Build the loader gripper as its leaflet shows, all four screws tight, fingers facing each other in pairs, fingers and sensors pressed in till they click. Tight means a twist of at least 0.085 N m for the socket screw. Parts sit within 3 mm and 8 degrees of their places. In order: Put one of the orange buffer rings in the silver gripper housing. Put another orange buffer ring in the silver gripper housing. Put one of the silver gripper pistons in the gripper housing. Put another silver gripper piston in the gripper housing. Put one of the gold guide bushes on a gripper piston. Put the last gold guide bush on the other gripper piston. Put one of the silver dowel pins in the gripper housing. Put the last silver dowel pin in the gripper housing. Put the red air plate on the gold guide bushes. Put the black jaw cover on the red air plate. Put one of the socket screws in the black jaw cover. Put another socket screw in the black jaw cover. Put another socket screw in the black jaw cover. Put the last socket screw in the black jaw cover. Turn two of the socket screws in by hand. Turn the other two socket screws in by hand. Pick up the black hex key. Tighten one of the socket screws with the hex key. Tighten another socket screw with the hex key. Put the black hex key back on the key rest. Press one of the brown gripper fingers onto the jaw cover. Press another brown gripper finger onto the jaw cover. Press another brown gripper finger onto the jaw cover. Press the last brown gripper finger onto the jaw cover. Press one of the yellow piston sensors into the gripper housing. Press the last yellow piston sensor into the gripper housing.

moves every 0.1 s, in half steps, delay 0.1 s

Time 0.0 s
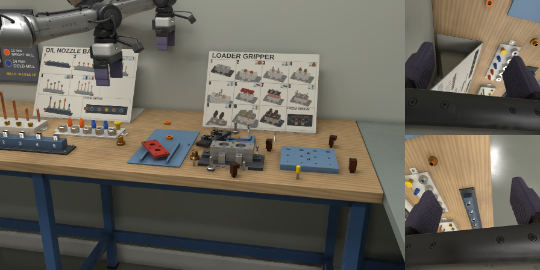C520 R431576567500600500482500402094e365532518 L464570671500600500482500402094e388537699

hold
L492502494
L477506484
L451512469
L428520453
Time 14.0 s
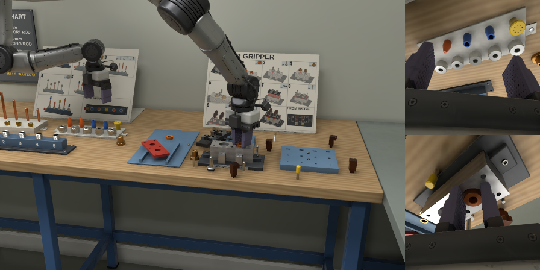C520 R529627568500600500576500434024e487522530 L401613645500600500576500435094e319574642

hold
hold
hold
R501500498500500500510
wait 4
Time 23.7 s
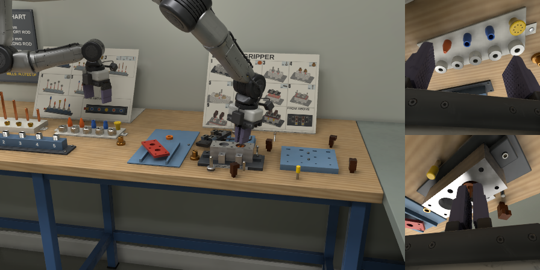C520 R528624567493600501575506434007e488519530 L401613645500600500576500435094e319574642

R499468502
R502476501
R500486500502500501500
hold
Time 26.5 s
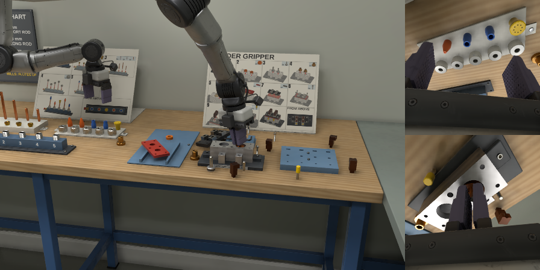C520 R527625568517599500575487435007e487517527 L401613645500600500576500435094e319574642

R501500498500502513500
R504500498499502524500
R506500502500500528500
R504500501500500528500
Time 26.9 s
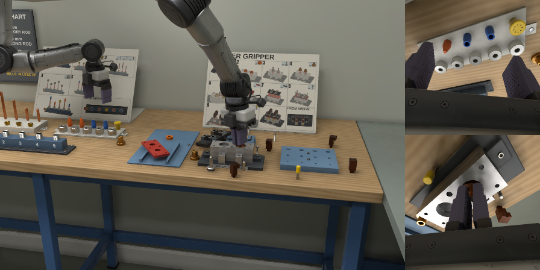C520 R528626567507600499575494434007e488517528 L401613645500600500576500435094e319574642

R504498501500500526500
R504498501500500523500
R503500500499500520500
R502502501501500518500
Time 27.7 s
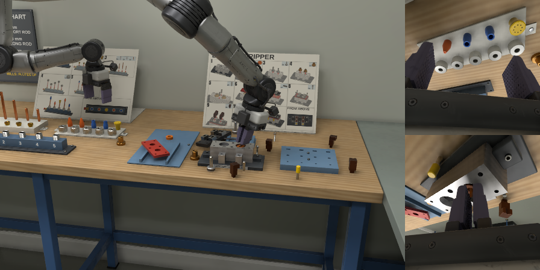C520 R529625567474596500573520434007e489526537 L401613645500600500576500435094e319574642

R501500498499500507500
R500500500500500500500
R498500499499500489500
R498500499499500479500
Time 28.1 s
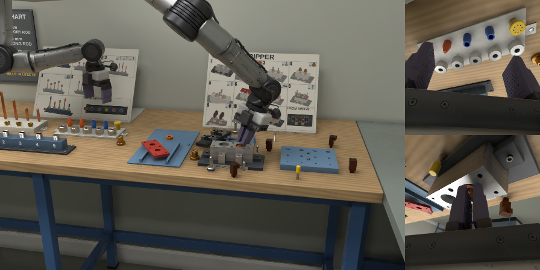C520 R529625568468595500571524434007e489527539 L401613645500600500576500435094e319574642

R496500499500500472500
R496496499500500467500
R496490499501500470500
R497482500500500474500
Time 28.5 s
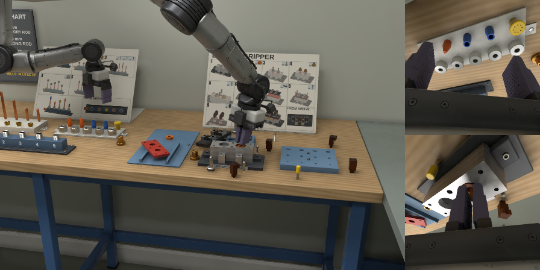C520 R529625567488599499575509434007e489521532 L401613645500600500576500435094e319574642

R497474500501500486500
R497468500
R500476500
R502486501
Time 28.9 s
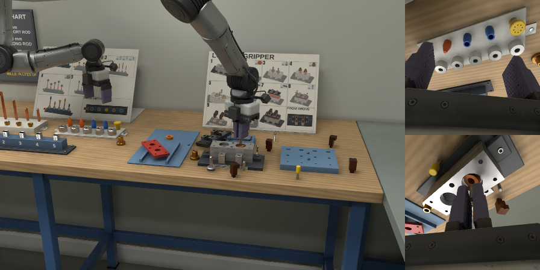C520 R528620567500600500575500434007e489513527 L401613645500600500576500435094e319574642

hold
hold
hold
R497500500499500494500
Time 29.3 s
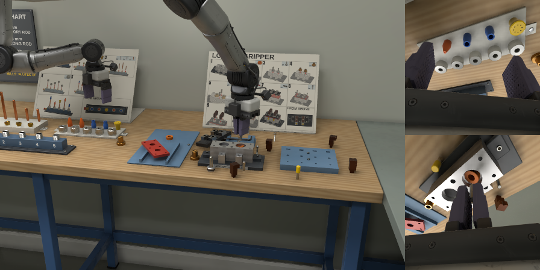C520 R528618568500600500575500434007e490512527 L401613645500600500576500435094e319574642

R493502499500500487500
R491506498499500482500
R493508499500500477500
R494510501501500483500
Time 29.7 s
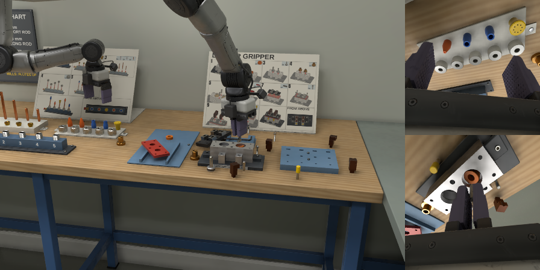C520 R527619567510599499575492434007e489511526 L401613645500600500576500435094e319574642

R497510500500500490500
hold
R502502501
hold
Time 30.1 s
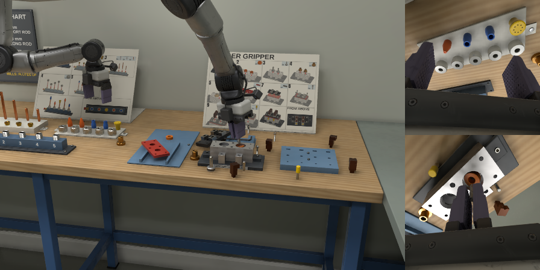C520 R526620568517598500574487434007e489511525 L401613645500600500576500435094e319574642

R500500500
hold
R502504501494500501500
R503508502490500503500
R502510504488500503500
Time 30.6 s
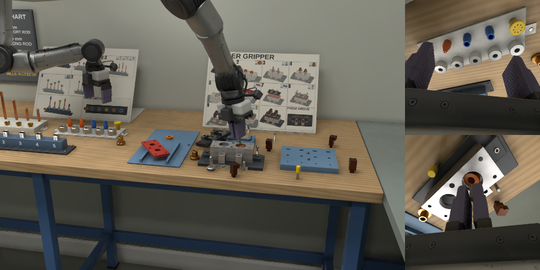C520 R526621567517599498574486434007e488512526 L401613645500600500576500435094e319574642

R500510503488500503500
R502510501490500503500
R503510500496500502500
R503510500e504504508
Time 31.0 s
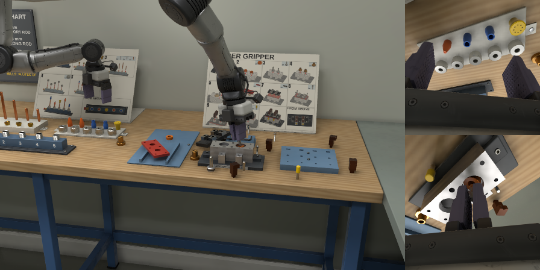C520 R527623568515598490574482436007e488517528 L401613645500600500576500435094e319574642

R501510498
R503510500
hold
R500502500
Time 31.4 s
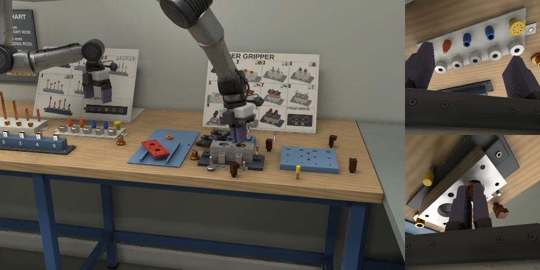C520 R527625568514598490575482436007e489518530 L401613645500600500576500435094e319574642

hold
hold
R501502498509500512500
R502502497515502522500
R505498497517502524500
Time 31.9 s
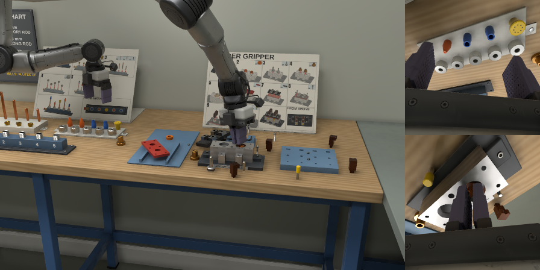C520 R527626568511599492575487435007e489518530 L401613645500600500576500435094e319574642

R504498498515500522500
R504500498517500521500
R504500498515500520500
R502500497512500517500
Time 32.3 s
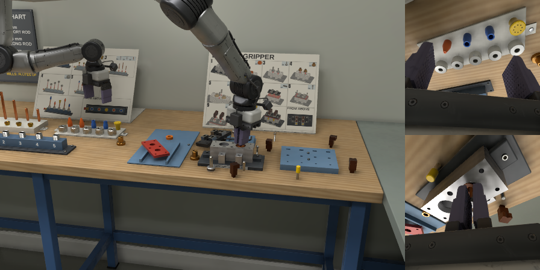C520 R528625567493600505575508434007e489519530 L401613645500600500576500435094e319574642

R501500498510500513500
R501500498510500513500
R501500498509500515500
R501500498510500513500
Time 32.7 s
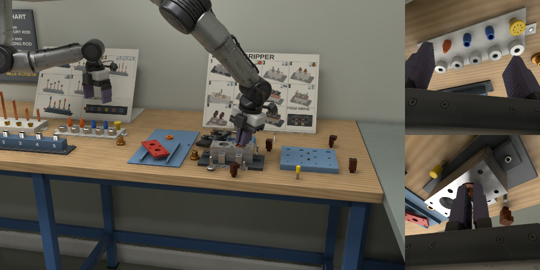C520 R529625567482597514573523436007e488522532 L401613645500600500576500435094e319574642

R501500498509500512500
hold
R500500500500500500500
R500500500493500489500
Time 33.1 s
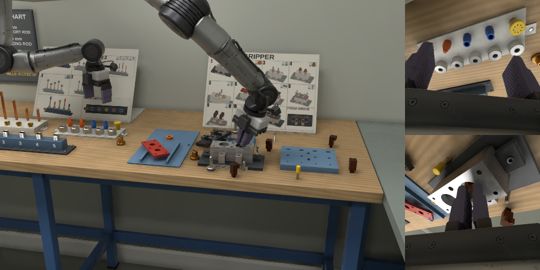C520 R529625567474595519571532437006e487525533 L401613645500600500576500435094e319574642

R499500502486500482500
R498498503483500476500
R496496502481500475500
R496490502483500476500
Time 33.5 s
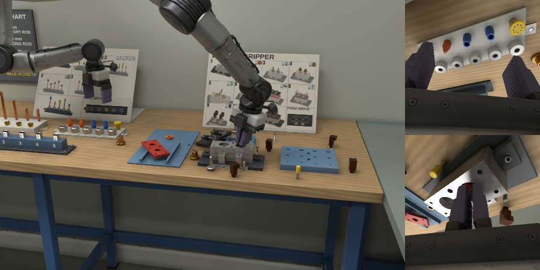C520 R529625567486598511574518435006e488521531 L401613645500600500576500435094e319574642

R498482503486500479500
R498472503491500488500
R500468500
R501476498
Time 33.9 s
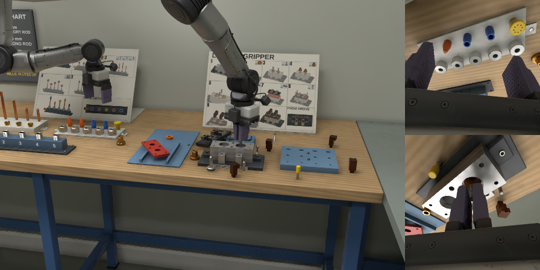C520 R528621568500600500575500434006e490514528 L401613645500600500576500435094e319574642

R500488500
R499496502
hold
hold
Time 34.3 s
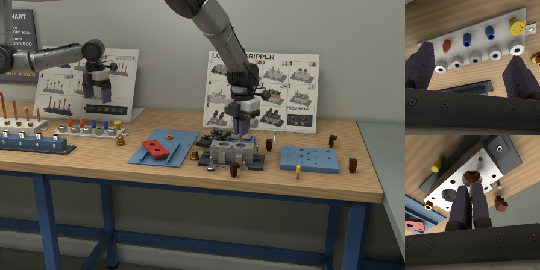C520 R528618568500600500575500434006e490511527 L401613645500600500576500435094e319574642

R497484500
R487474497
R462484490
R433504485
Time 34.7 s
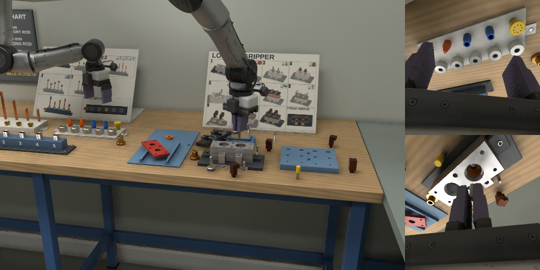C520 R526614567500600500575500434006e491508526 L401613645500600500576500435094e319574642

R417522483
R418532481
R422536482
R424540483
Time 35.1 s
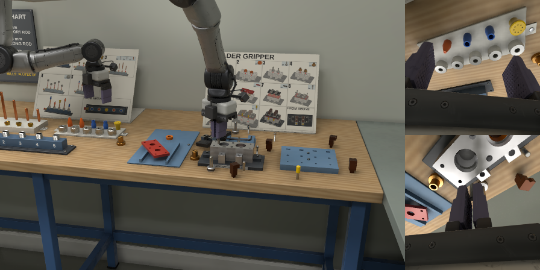C520 R509619563500600500575500434006e489505523 L401613645500600500576500435094e319574642

R430544485
R439548487
R456546491
R474542495
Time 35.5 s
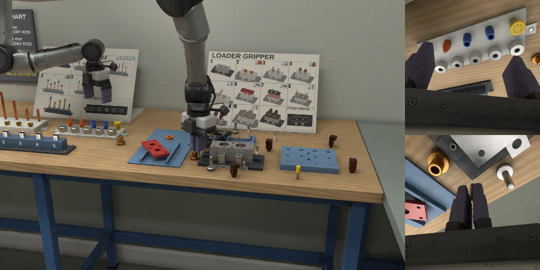C520 R494629560500600500575500434006e486511521 L401613645500600500576500435094e319574642

R490532497
R498520499
R500510500
hold
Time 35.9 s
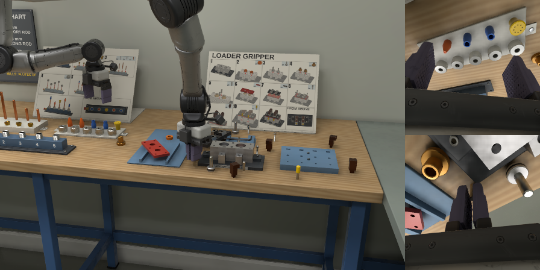C520 R492636560500600500575500434006e483517522 L401613645500600500576500435094e319574642

R500502500
hold
R500502500500500500522
hold
hold
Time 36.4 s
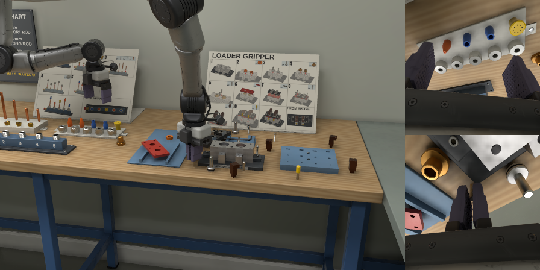C520 R492636560500600500575500434007e483517522 L401613645500600500576500435094e319574642

hold
hold
hold
R500498500
R499486502
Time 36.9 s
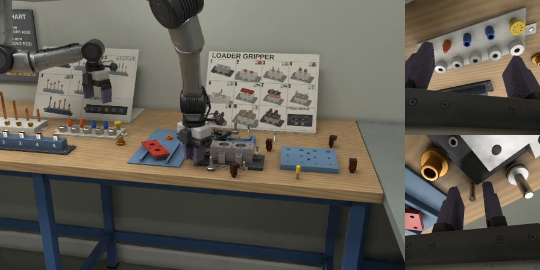C520 R492636560500600500575500434028e483518522 L401613645500600500576500435094e319574642

R497472508500500500516
R487462533
R473458560
R461464589
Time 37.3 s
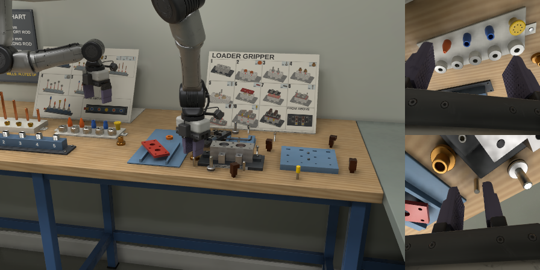C520 R490630563500600500575500434028e484514521 L401613645500600500576500435094e319574642

R454472604e500536523
R449478610e498550532
R449480610
R449484610
